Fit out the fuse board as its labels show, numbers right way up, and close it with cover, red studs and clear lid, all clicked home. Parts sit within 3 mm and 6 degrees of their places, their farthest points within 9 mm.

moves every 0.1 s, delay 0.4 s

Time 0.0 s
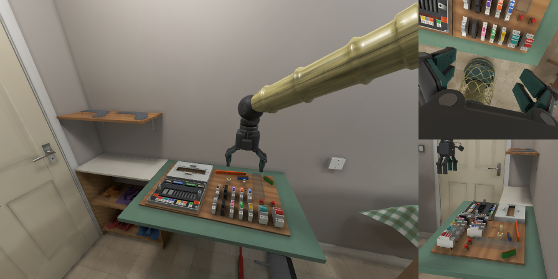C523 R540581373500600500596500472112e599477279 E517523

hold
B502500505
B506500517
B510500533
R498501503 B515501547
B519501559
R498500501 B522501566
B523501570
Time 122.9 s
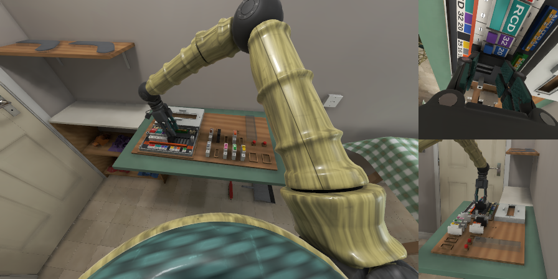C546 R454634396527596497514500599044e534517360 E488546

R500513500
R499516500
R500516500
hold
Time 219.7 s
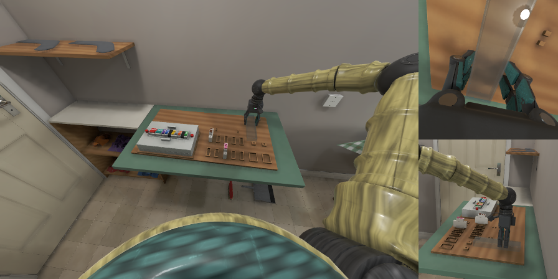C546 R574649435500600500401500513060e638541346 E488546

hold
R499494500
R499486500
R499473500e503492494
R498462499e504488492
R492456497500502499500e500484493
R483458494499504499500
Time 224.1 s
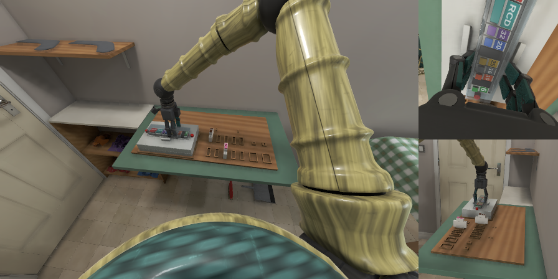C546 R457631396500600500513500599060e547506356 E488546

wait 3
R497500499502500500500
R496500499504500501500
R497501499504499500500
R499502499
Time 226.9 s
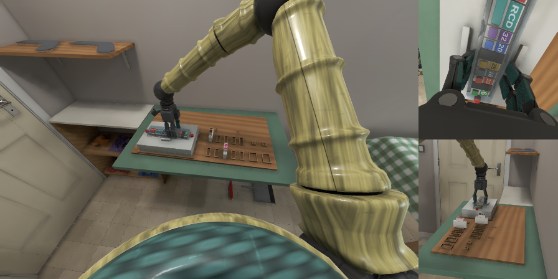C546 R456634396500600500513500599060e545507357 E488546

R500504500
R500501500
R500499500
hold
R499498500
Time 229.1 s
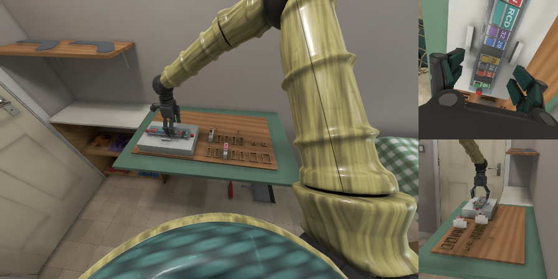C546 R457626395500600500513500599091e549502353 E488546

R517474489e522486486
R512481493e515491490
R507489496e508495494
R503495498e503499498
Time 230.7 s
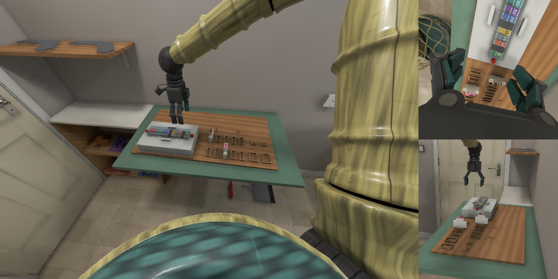C546 R472601386500600500513500599091e569488341 E488546

done
